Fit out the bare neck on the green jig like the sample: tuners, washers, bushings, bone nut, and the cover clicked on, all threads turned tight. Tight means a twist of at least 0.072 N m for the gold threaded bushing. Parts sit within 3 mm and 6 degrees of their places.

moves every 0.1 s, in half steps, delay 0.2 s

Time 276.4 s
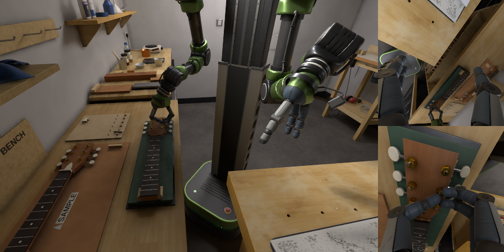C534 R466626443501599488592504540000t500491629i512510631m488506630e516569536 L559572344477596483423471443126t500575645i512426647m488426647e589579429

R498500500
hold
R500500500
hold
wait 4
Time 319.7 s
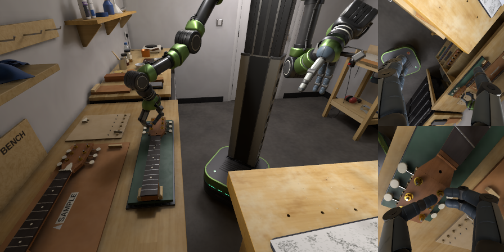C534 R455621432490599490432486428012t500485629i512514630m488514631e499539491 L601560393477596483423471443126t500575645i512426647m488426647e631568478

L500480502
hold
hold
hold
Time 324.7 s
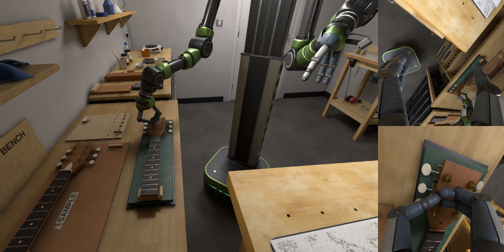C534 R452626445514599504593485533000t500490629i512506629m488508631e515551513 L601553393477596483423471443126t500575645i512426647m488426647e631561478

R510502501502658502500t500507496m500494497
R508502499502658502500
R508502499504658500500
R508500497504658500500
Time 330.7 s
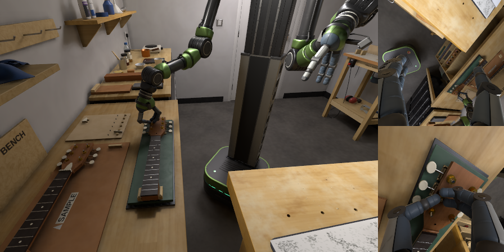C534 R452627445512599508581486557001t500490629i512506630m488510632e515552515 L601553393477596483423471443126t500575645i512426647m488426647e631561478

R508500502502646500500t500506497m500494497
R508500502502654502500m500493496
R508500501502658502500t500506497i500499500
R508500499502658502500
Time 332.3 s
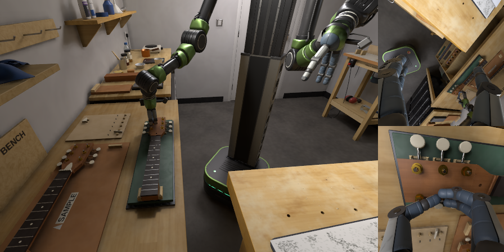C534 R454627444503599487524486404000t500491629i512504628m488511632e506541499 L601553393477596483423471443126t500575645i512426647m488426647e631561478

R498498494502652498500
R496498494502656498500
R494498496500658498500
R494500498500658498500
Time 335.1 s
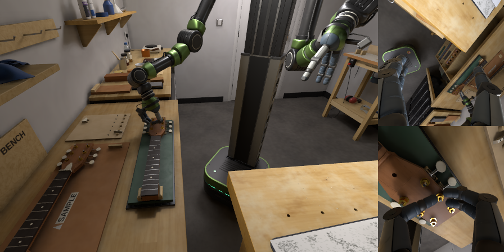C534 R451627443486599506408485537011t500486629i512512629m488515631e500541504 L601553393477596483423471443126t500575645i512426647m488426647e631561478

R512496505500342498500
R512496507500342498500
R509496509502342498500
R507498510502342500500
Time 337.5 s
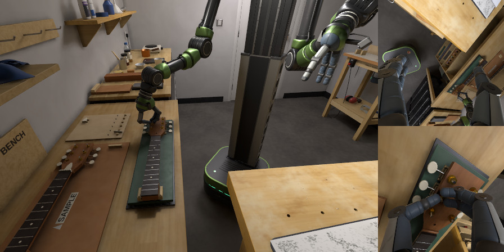C534 R451627445511599508578486561002t500490630i512506631m488511631e515552515 L601553393477596483423471443126t500575645i512426647m488426647e631561478

R510498503502640500500t500504498i500499499m500495498
R508500501502652502500t500505497i500499499
R508500499502656502500i500499500m500494497
R508500499502658502500t500506497i500498499m500493496
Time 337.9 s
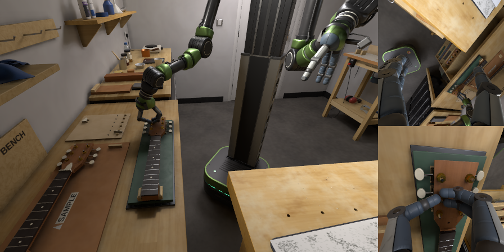C534 R453627445515599500599485504001t500491629i512506629m488511631e514550511 L601553394477596483423471443126t500575645i512426647m488426647e631561478

R506500496502658500500
R506498496502658500500
R504498494504658500500
R504498494504658498500
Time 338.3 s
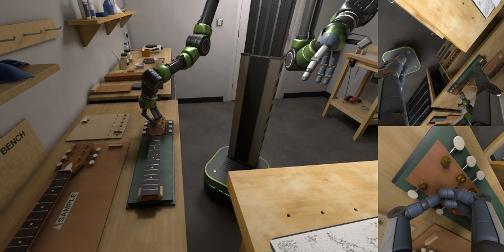C534 R454627445511599490575485435000t500491629i512505628m488511631e511546506 L601553394477596483423471443126t500575645i512426647m488426647e631561478

R502498494502658498500
R500498494502658498500
R498498494502658498500
R496498494502658498500
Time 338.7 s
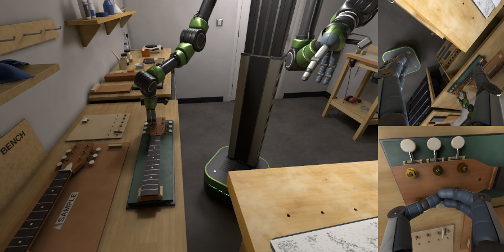C534 R454627443500599485500485401000t500491629i512504628m488511631e504539498 L601553394477596483423471443126t500575645i512426647m488426647e631561478

R496498496500658498500
R494498498498658498500
R494498500498658498500
R492498501498658498500
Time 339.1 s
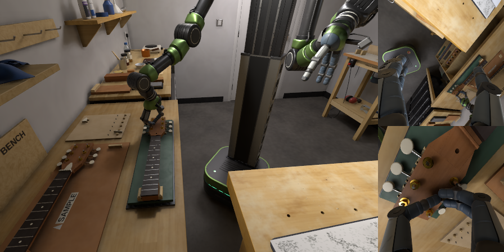C534 R453627442488599491425485435000t500491629i512504628m488511631e498534495 L601553393477596483423471443126t500575645i512426647m488426647e631561478

R492498501498658498500
R492498503496658498500
R494498506496658498500
R494498508496658498500m500492495
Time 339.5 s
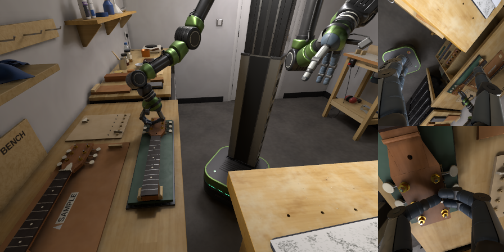C534 R452627442485599505404485524000t500491629i512504628m488511632e500540503 L601553393477596483423471443126t500575645i512426647m488426647e631561478

R495498510496658500500
R497500510498656500500
R499500510498644500500
R501500508496622500500
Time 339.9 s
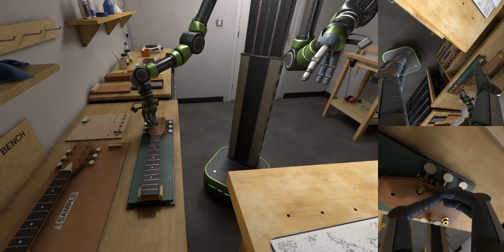C534 R451627443494599514456485588000t500491629i512504628m488511632e507547511 L601553393477596483423471443126t500575645i512426647m488426647e631561478

R502500506496588502500
hold
hold
R502500502500508502500
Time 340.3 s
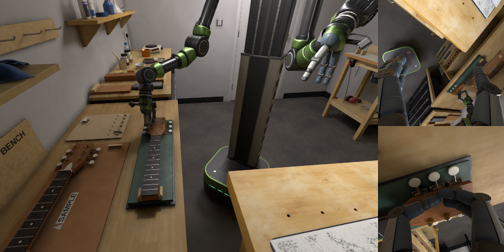C534 R451627444503599514513486598000t500491629i512504628m488511632e510550514 L601553393477596483423471443126t500575645i512426647m488426647e631561478

hold
hold
hold
Rt500504498m500493496
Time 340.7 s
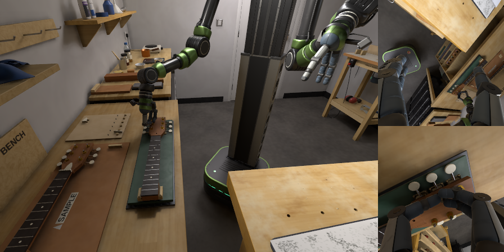C534 R451627444503599513523486596000t500491629i512504628m488511631e512551515 L601553393477596483423471443126t500575645i512426647m488426647e631561478

R502498502500492500500t500501500m500498499
R502496502500466500500t500499500i500501500m500501500
R500494500500434500500t500498500i500502500m500502500
R502494498500396500500t500496500i500504500m500504500
R502494494500368500500t500496500i500505500m500504500
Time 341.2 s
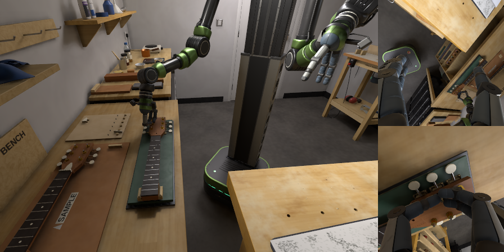C534 R451627444503599514519486597000t500491629i512504628m488511631e511550514 L601553393477596483423471443126t500575645i512426647m488426647e631561478

R504496492498352498500
R504496492498344498500i500502500m500501500
R506496492498342498500i500503501
R508496495498342498500i500504502m500499499
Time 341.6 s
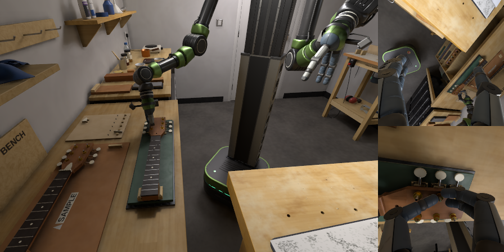C534 R451627444494599514458485589009t500486629i512509628m488515631e507547511 L601553394477596483423471443126t500575645i512426647m488426647e631561478

R510496497498342498500t500499500
R510496499498342498500
R512496501500342498500i500501501
R512496503500342498500i500501501
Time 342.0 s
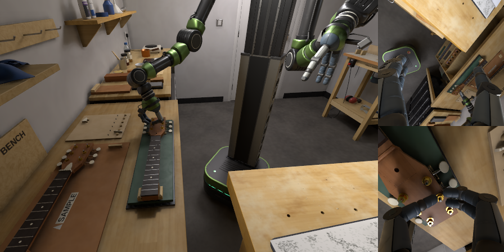C534 R451627442485599502402485516011t500485629i512513630m488515631e499538501 L601553393477596483423471443126t500575645i512426647m488426647e631561478

R512496507502342498500
R509496509502342498500
R509498511502342498500
R507498510500342500500
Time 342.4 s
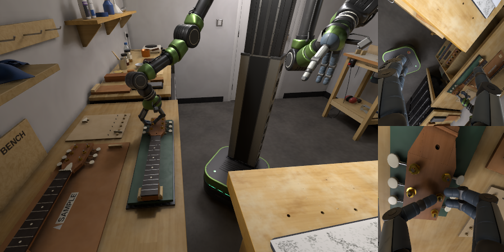C534 R453627442489599490425485436012t500485629i512514631m488514631e498535496 L601553393477596483423471443126t500575645i512426647m488426647e631561479

R505498510500342500500
R503498512500342500500
R501498512502342502500
R499498512502342502500
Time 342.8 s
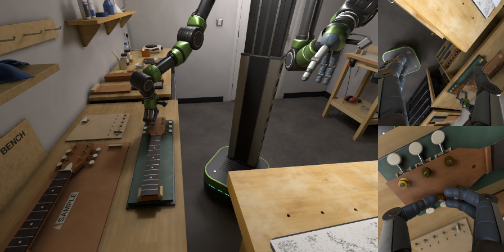C534 R454627443500599485499485401012t500485629i512514631m488514631e505540499 L601553393477596483423471443126t500575645i512426647m488426647e631561479

R497498510502342502500
R495498510500342502500
R494498508500342502500
R492498507500342502500
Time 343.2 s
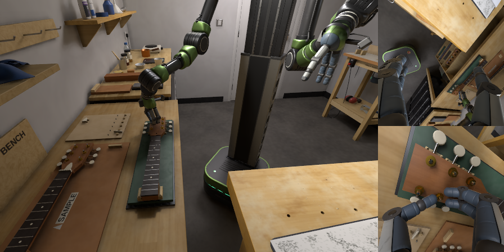C534 R454627444512599490575485435012t500485629i512514631m488514631e511547506 L601553393477596483423471443126t500575645i512426647m488426647e631561478

R492498505500344502500
R490498503498352504500
R490500501498374504500
R492504499498400504500t500504500i500496500m500496500
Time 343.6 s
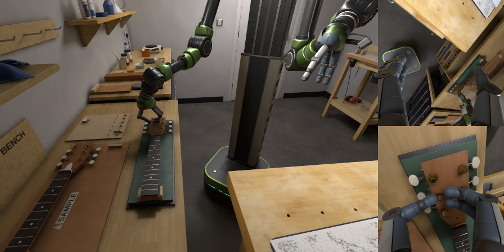C534 R453627445516599501599484504012t500485629i512514631m488514631e514550511 L601553393477596483423471443126t500575645i512426647m488426647e631561478

R494504500498438502500t500505500i500495500m500495500
Ri500495500m500495500
R500500502t500505500i500495500m500498500
R502498504500502500500t500499500i500495500m500500499
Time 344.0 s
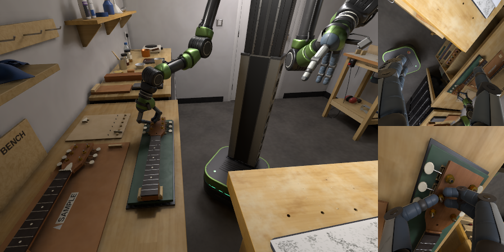C534 R452627445511599509579486560006t500488629i512511631m488512631e515552515 L601553393477596483423471443126t500575645i512426647m488426647e631561478

R502500504500526500500t500501499i500499499m500498498
R504500506500556500500t500503497i500499498m500496497
R506500504500592500500m500496499
R508498504500618500500t500503499m500497499
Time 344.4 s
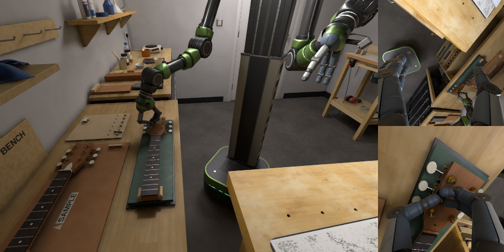C534 R452627445511599509578486561002t500489629i512506631m488511631e515552515 L601553393477596483423471443126t500575645i512426647m488426647e631561478

R508498502502636500500m500496499
R508500501502644502500t500503499m500496498
R508500499502648502500t500504498
R508500499502648502500i500499500m500495497
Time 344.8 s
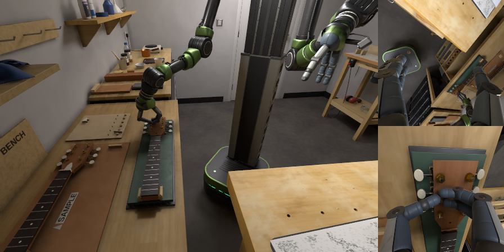C534 R453627445515599500599485501001t500490629i512506629m488511631e514550511 L601553393477596483423471443126t500575645i512426647m488426647e631561478

R506500496502648502500t500505497i500498499
R506498496502648500500m500494496
R504498494502646500500m500493496
R504498494502646500500t500505498
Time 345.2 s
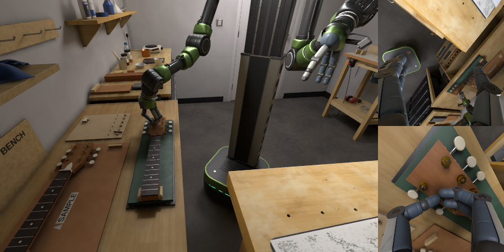C534 R454627445511599490576485436000t500491628i512505629m488511631e511546505 L601553394477596483423471443126t500575645i512426647m488426647e631561478

R502498494502646500500
R500498494500648498500
R498498494500646498500
R498498496500642498500
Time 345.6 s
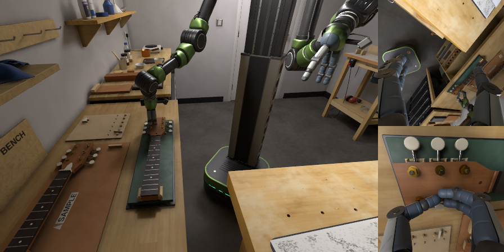C534 R454628443499599486498486401000t500491628i512504628m488511631e503538497 L601553394477596483423471443126t500575645i512426647m488426647e631561478

R498498496500624498500
R498498498500602498500t500503499m500494497
R498498500498566498500t500501500m500498499
R500498502498530498500t500499500i500501500m500501500
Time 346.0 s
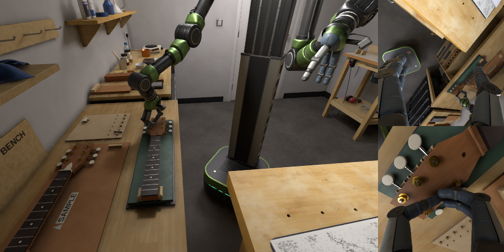C534 R453628442490599490437486424000t500491628i512504628m488511631e499534495 L601553393477596483423471443126t500575645i512426647m488426647e631561478

R502494504498486498500t500497500i500502500m500502500
R502492504498450500500t500496500i500504500m500504500
R504492504498412500500t500496500i500505500m500503500
R506494506500388500500t500497501i500507502
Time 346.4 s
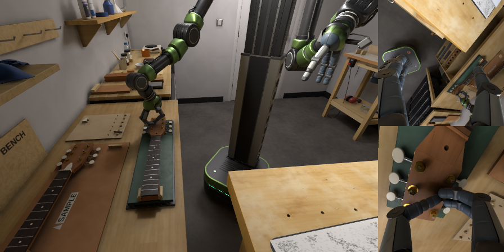C534 R453627442489599492420486442001t500490628i512505628m488512631e497534496 L601553393477596483423471443126t500575645i512426647m488426647e631561478

R506498506500388500500m500500499
R505504508502402500500i500504502
R504504506502434500500
hold
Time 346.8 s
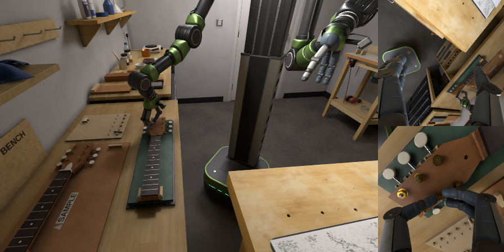C534 R453627443496599486465486407010t500486629i512512630m488514631e501536496 L601553393477596483423471443126t500575645i512426647m488426647e631561478

Rt500499500i500501500
hold
hold
hold
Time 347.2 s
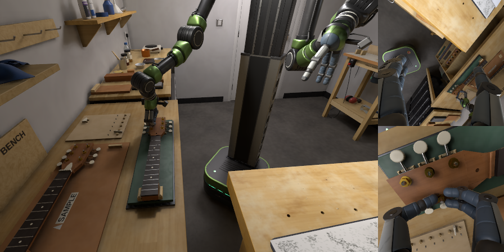C534 R454627443499599487486487402011t500485629i512513630m488514630e502537496 L601553393477596483423471443126t500575645i512426647m488426647e631561478

R502498504498480500500
R502498504498462502500
R502498506498446502500
R502498504498444502500t500504500i500496500m500496500
R502498504500458500500m500495500
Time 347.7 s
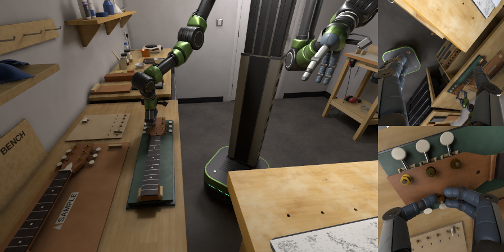C534 R454628443500599486498486401012t500485629i512514630m488514630e504539498 L601553393477596483423471443126t500575645i512426647m488426647e631561479

R502498504500476500500t500505500i500495500m500495500
Rt500505500i500495500m500495500
Rt500500501i500495500m500500499
Rt500500501i500498500m500499499
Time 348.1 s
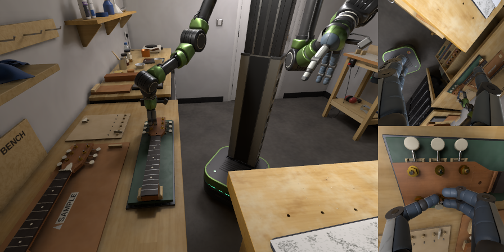C534 R454627443503599486519486403004t500489629i512510630m488510631e505540499 L601553394477596483423471443126t500575645i512426647m488426647e631561479

Rt500502498i500500499m500497498
Rt500504498i500500499m500496498
R502498502500504500500t500504498i500499499m500495498
R502498500500528500500t500504498m500494498
R502498498500556500500i500498499m500494497
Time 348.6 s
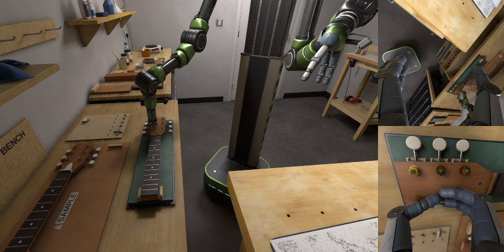C534 R454627444503599486520486403001t500491629i512506630m488511631e506541499 L601553393477596483423471443126t500575645i512426647m488426647e631561478

R502500496500578500500t500505497m500493497
R500500496500584500500i500498499m500493496
R500498498500564500500
R500498500
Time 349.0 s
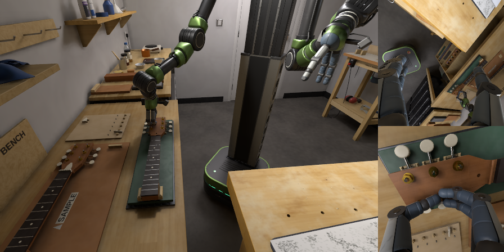C534 R454627443499599486492486401000t500491629i512505629m488511632e504539498 L601553394477596483423471443126t500575645i512426647m488426647e631561478

hold
hold
hold
Rt500506497m500492496
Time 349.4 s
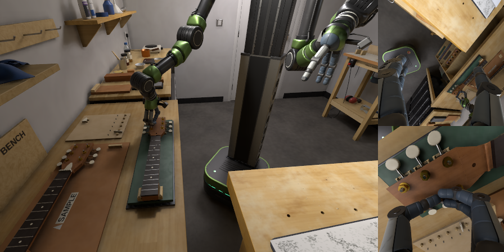C534 R454627443496599486470486406000t500491629i512504628m488511632e501537496 L601553393477596483423471443126t500575645i512426647m488426647e631561478

Rt500509495i500497498m500489494
R502498504500502500500t500509494
R502500504t500510494i500497498m500488493
Ri500497499
R502500504500516500500t500511493m500487492
R502500502500540500500i500497499m500486492
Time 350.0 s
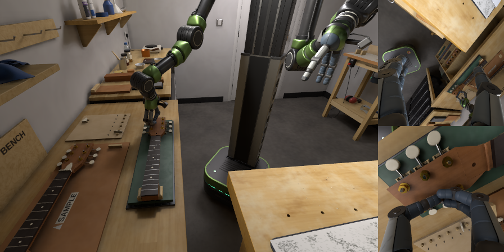C534 R454627443495599486470486406000t500492629i512501627m488511632e501537496 L601553393477596483423471443126t500575645i512426647m488426647e631561478

R500500500500564500500t500511493i500497498
R500498498500582498500t500512492m500485491
R500498498498592498500
R498498498498598498500i500496497m500484490
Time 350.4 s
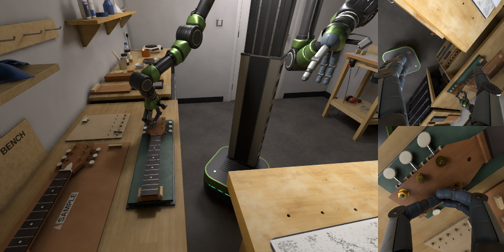C534 R454627443492599488450486414000t500492629i512501627m488512632e500536496 L601553393477596483423471443126t500575645i512426647m488426647e631561478

R498498500500598498500t500513491m500483490
R498498500500596498500
R498500500500590498500
R498500502500580500500t500514490i500495497m500482489
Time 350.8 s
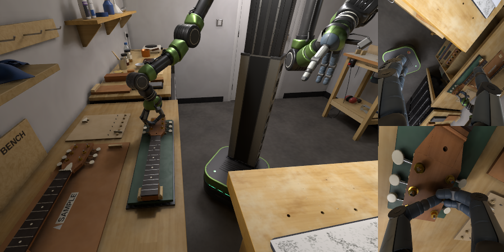C534 R453627442487599494411486457000t500492629i512500627m488512632e498535497 L601553393477596483423471443126t500575645i512426647m488426647e631561478

R500500502500570500500
R500500502498560500500t500515490m500481488
R500500502498554500500t500515489i500494496m500480487
R500500504498550500500
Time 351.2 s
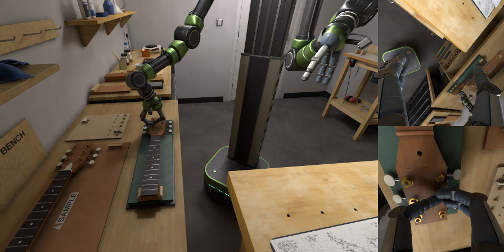C534 R453627442486599499401486496000t500492629i512500627m488512632e498537500 L601553393477596483423471443126t500575645i512426647m488426647e631561479

R500500504500548500500
R500500504500548500500t500516488i500494495m500479486
R500500504500548500500
R500500504498548500500t500517487i500493495m500478485
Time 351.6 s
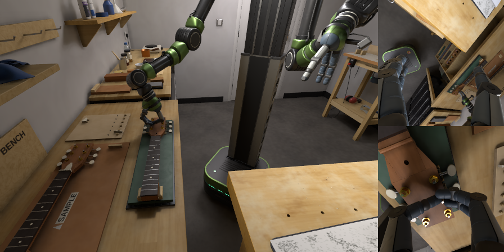C534 R452627442486599502403486519000t500492629i512499627m488512632e499539502 L601553393477596483423471443126t500575645i512426647m488426647e631561479

R500500504498548500500
R500500504498548500500
R502500504500540500500t500518486i500492494m500477484
R502500504500528500500
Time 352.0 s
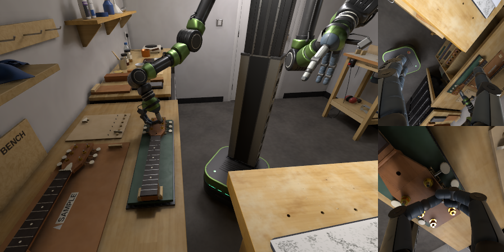C534 R452627442487599506411486544000t500492629i512499627m488512632e501541504 L601553393477596483423471443126t500575645i512426647m488426647e631561479

R502500504500514500500
Rt500519485m500476483
Rt500520484i500491493m500475482
hold
